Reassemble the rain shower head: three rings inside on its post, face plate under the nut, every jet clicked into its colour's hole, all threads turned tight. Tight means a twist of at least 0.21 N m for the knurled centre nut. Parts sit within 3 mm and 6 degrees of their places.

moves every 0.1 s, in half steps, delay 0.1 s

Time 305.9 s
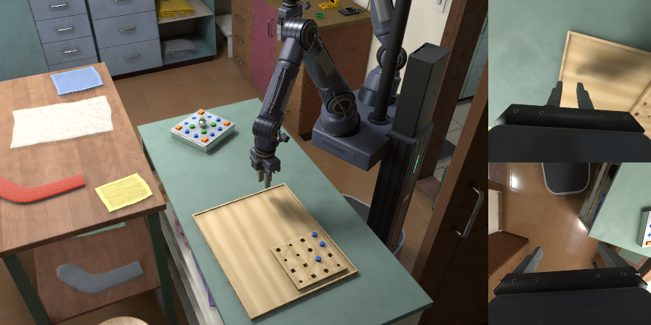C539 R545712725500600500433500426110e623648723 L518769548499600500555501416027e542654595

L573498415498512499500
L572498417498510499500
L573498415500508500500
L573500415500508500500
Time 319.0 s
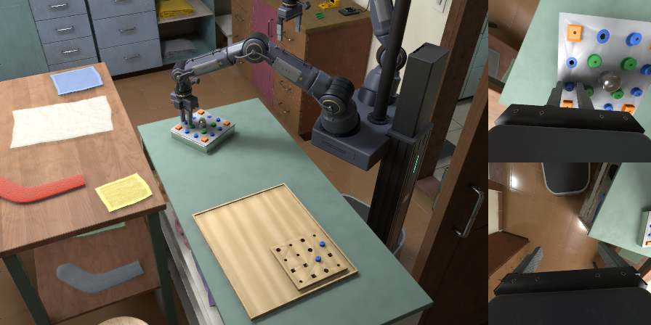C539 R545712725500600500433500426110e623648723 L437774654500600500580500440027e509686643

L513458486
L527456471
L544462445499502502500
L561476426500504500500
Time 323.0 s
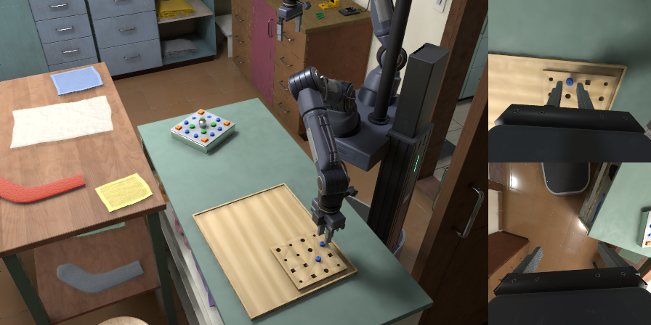C539 R545712724500600500433500426110e623648723 L559774495500600500544500410027e545677562

hold
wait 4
L500498500
hold
hold
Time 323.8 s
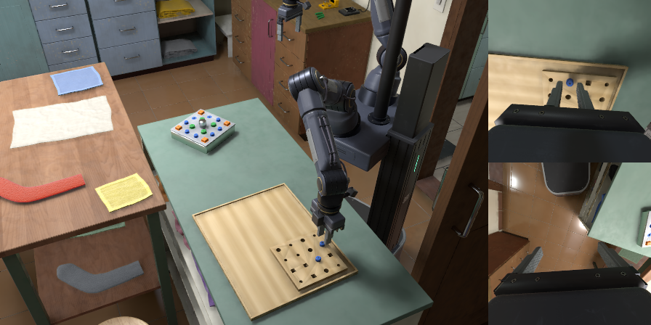C539 R545712724500600500433500426110e623648723 L559775495500600500545500411027e545678562

hold
L502504501
L502512501
L502522501
L503526499
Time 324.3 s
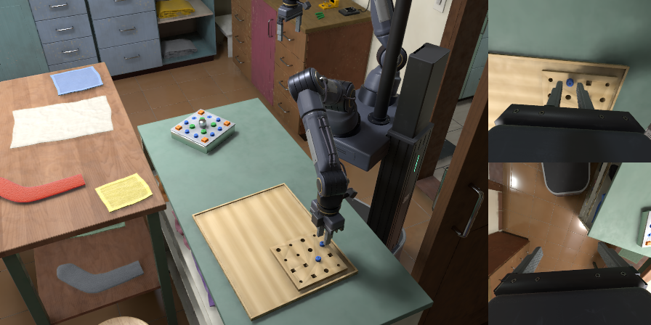C539 R545712724500600500433500426110e623648723 L558776495500600500545500410027e545679561

L502522501
L500514500
L502506501
L502502501
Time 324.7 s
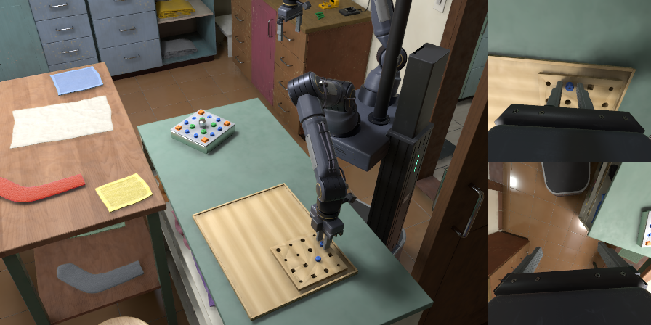C539 R545712724500600500433500426110e623648723 L558781494500600500545500410027e544681560

hold
L502498501500500500473
L502498501
hold
hold
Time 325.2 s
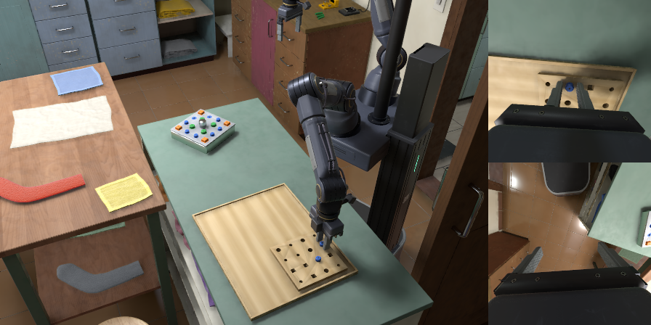C539 R545712724500600500433500426110e623648723 L558781494500600500545500410026e544681559

hold
hold
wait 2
L502496501
L502490501
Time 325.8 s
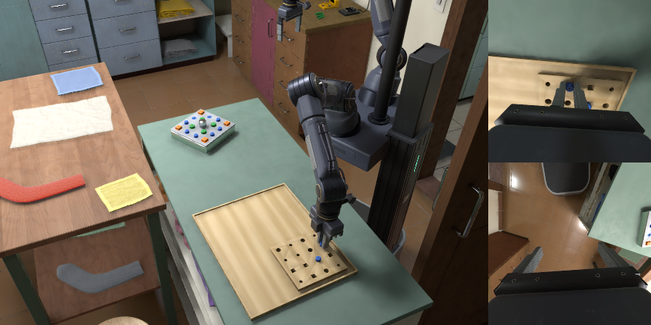C539 R545712724500600500433500426110e623648723 L558781494500600500545500411015e544681560

L502484501
L502480501
L502486501
hold
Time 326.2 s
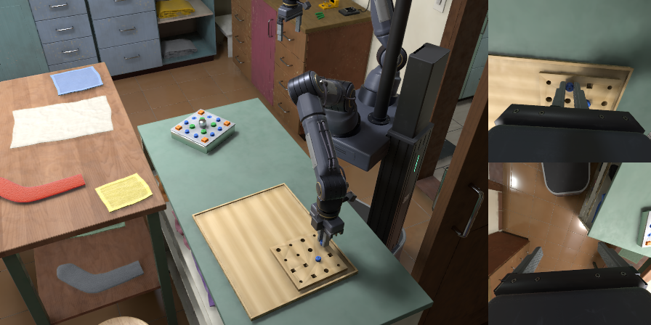C539 R545712724500600500433500426110e623648723 L559778494500600500545500410015e545680560

L501498503
hold
L502496501
L502486501
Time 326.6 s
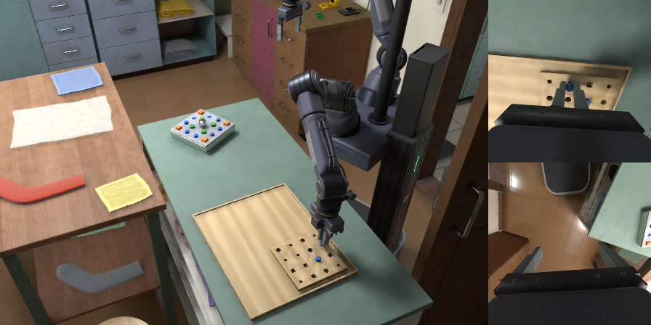C539 R545712724500600500433500426110e623648723 L558778494500600500545500410015e545679561

L499472504
L493448515
L484432528500498500500
L467434554500496500500
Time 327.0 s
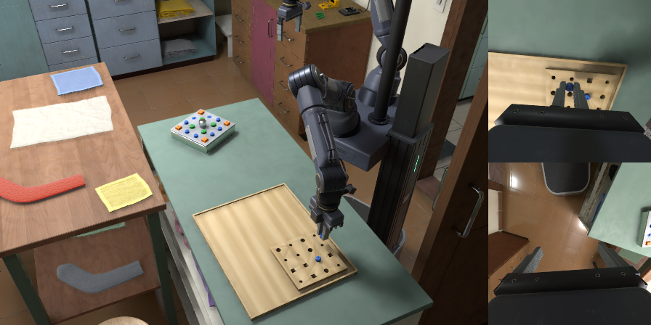C539 R545712724500600500433500426110e623648723 L557768497500600499545500411015e545673566

L451454576502494501500
L440476590502494501500
L439490593502494501500
L436498597500492500500
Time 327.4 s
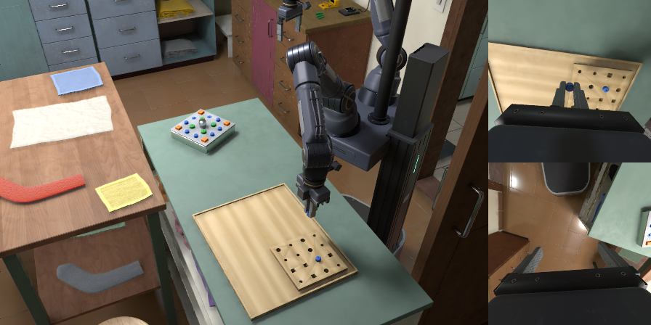C539 R545712724500600500433500426110e623648723 L546762512499600500548500412015e543664577

L438498597500492500500
L438498597500492500500
L438498597502492501500
L436498597502490501500
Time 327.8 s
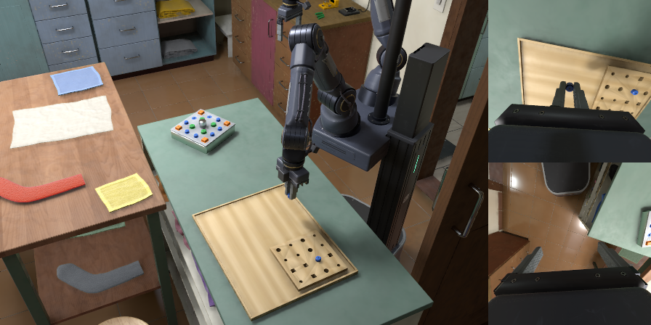C539 R545712725500600500433500426110e623648723 L531762534500600500554500416015e547653592

L436498595500490500500
L438498595500490500500
L441498594502490501500
L438498597502490501500
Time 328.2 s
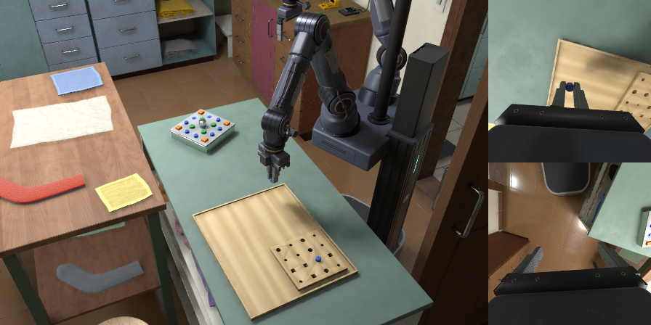C539 R545712725500600500433500426110e623648723 L518762554500600500560500420015e552648599

L438498595500490500500
L439498593500490500500
L438498597502490501500
L438498595502488501500
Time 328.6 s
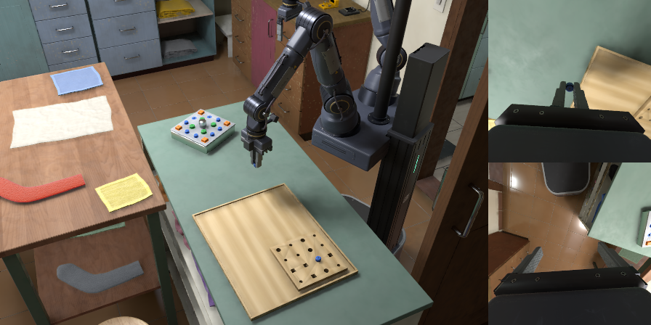C539 R545712724500600500433500426110e623648723 L506762572500600500564500423015e552647601

L438498597500488500500
L438498595500490500500
L438498595500490500500
L438498595501490503500
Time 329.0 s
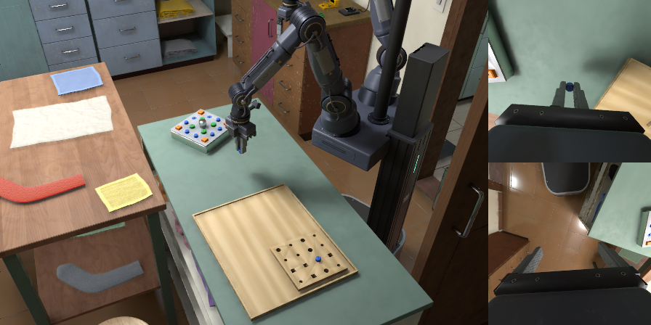C539 R545712725500600500433500426110e623648723 L492762592501600500570499429015e548648604

L438498597501490503500
L438498595500490500500
L436498597500492500500e453522552
L438498595500492500500
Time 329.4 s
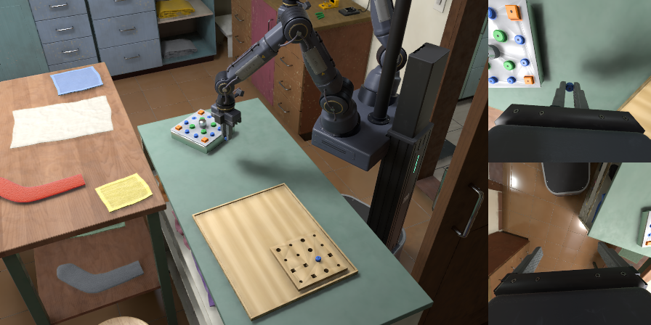C539 R545712724500600500433500426110e623648723 L479762612500600500575499434015e539651611

L439498593501492503500
L439498593501492503500
L438498595500494500500
L438498597500494500500
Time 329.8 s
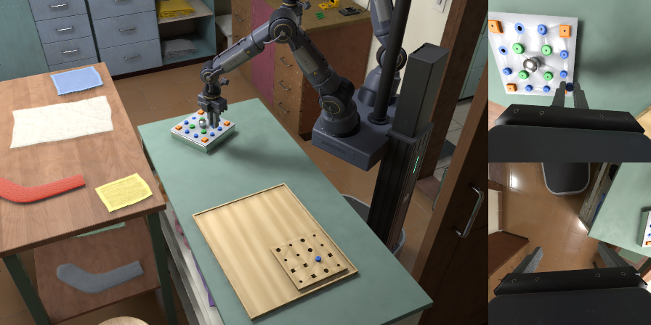C539 R545712724500600500433500426110e623648723 L465762632500600500579500438015e530657622

L438500595
L440502591501498503500
L439508593
L448524580
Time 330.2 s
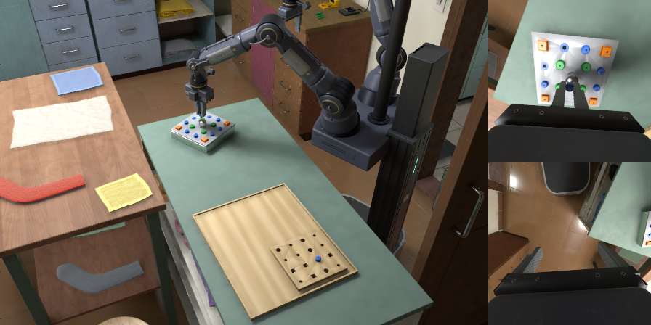C539 R545712725500600500433500426110e623648723 L450763654500600500580500440015e519669637

L459538566
L477540537
L490532516
L499516502
